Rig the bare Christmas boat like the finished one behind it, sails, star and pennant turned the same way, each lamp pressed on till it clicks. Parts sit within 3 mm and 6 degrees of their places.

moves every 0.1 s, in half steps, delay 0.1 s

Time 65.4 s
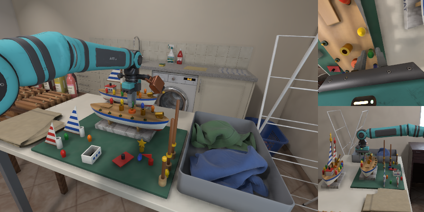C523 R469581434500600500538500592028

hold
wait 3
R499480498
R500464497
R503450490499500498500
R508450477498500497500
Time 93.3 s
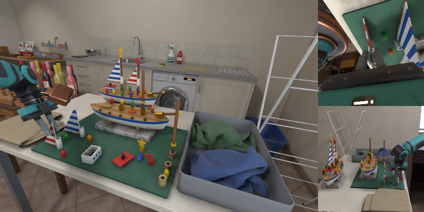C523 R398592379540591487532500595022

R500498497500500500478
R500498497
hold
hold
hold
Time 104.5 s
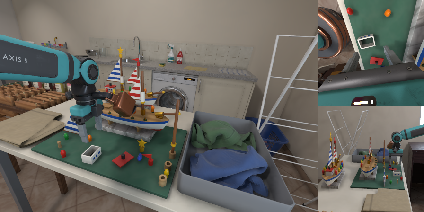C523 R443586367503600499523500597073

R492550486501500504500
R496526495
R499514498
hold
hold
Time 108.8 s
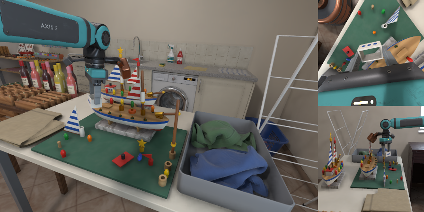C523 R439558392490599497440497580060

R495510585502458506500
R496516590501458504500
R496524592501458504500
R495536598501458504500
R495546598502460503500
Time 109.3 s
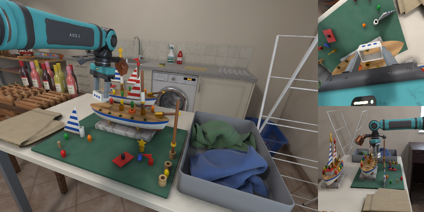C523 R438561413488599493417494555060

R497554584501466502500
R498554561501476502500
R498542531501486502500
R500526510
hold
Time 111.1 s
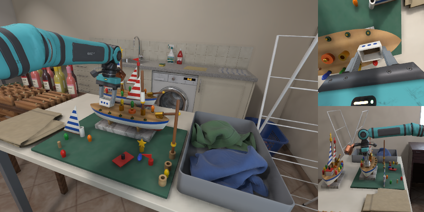C523 R437576430488599490406492532060

R494500495505500494500
R496500495511500487500
R495502494513500483500
R496502495513500483500
R499504496509500488500
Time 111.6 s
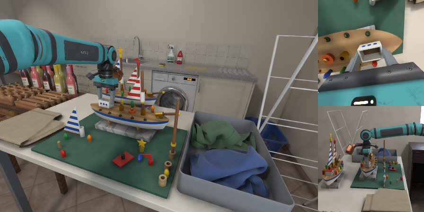C523 R436577430496600497405498532060

R500506497
R500508497
R500506497
R500502497
hold
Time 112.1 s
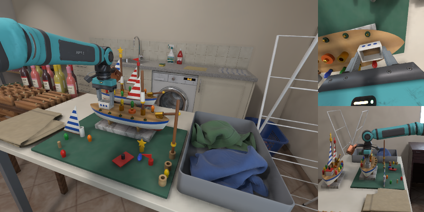C523 R436579430500600500405500532060

hold
R500500497500500500513
R500498497
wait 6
R502480499
R500466497
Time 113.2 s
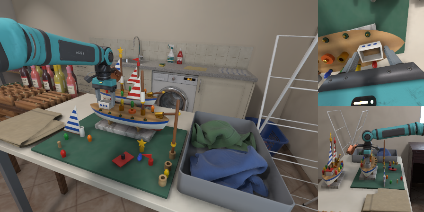C523 R436579430500600499405500532073

R497456485500502500500
R490462470500504500500
R479476438500508500500
R470496408500512500460
R462514387500518500460
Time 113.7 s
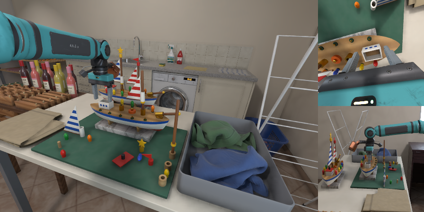C523 R434572423500600499406500535073

R460524381501520502465
R461530382500522500500
R461532382500524500500
R461536382500526500500
R459538384500524500500
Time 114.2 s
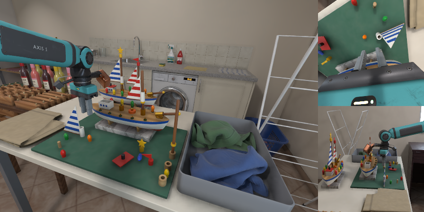C523 R424578396500600500414500551028

R460542385500524500500
R462546387500522500500
R466550396500518500500
R469552411500514500500
R479546441
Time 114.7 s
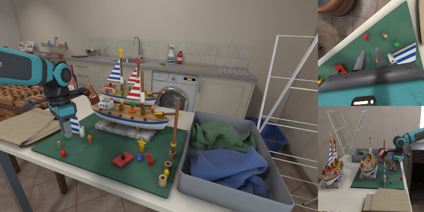C523 R416589370500600500424500565028

R489538468498506501500
R496524488
R499514496
hold
hold
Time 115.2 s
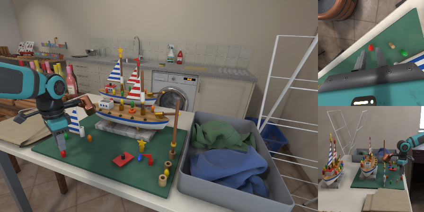C523 R414597365500600500426500568028

hold
R502514499
R502530499
R500540500
R499534498
R500524497
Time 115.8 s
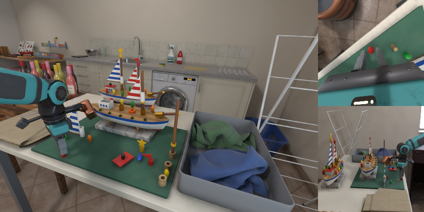C523 R414602365500600500426500568028

R500516497
R500508500
R499504498
hold
R500498497500500500472
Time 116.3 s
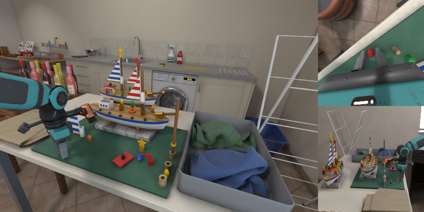C523 R414606365500600500426500568028

hold
hold
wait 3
R501484502501498502500
R505466511
R514442537500492500500
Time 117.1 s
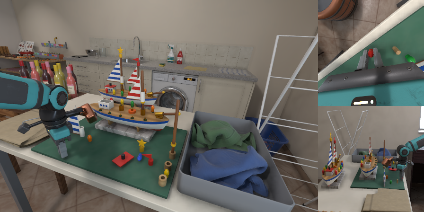C523 R414605365500600500426500567016

R523428565500488500500
R529424588500484500500
R535426598502480499500
R536430603502478499500
R536434607502476499500
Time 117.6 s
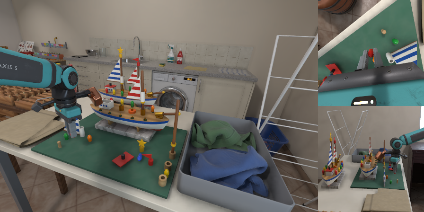C523 R419590380499600500420500560016

R538438609500476500500
R538442609500478500500
R538448609500480500500
R537456604502482499500
R530476585502486499500
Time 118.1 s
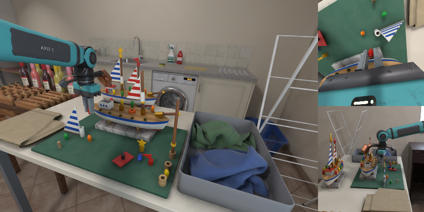C523 R427577405500600499410500544016

R522498561
R512512531
R505514511
hold
R499502496500498500500
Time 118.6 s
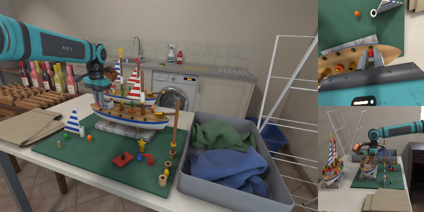C523 R432576419500600500408500539016

hold
hold
R502498499
hold
hold
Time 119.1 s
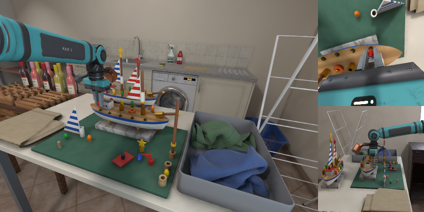C523 R432576419500600500407500538016

hold
hold
R502498499
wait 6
R500498497
R499502496
R499506496
R500508497
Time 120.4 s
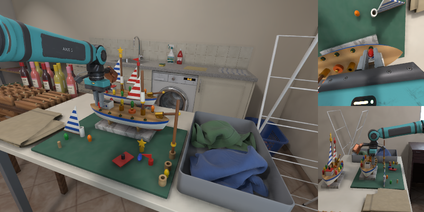C523 R432577419500600500407500538016

R502512499
R502514499
R500510497
hold
hold
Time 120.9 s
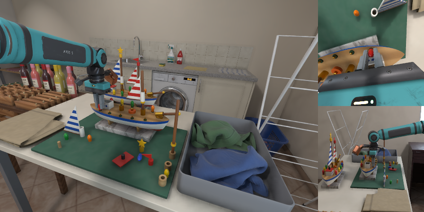C523 R432580419500600500407500538016

R500508497
R500514497
R500520497
R500524497
hold
hold
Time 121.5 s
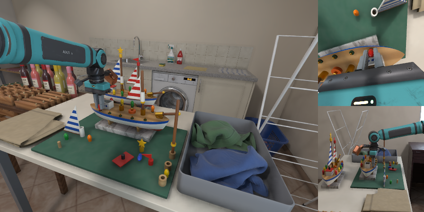C523 R432580419500600501407500538016

hold
hold
R500508497
R500500497498500501512
R500498497
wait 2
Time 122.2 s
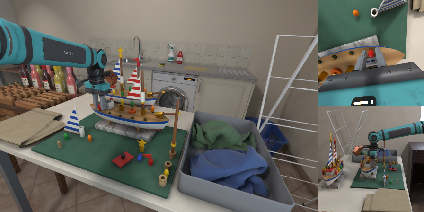C523 R432581419500600500407500538028

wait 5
R500496497
hold
hold
R500480497
R499460496
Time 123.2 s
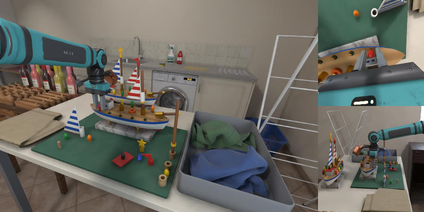C523 R432580418500600500407500538028

R492440489502500499500
R479432478503500498500
R455432456506500498500
R432438434508500497500
R413458415508500497500
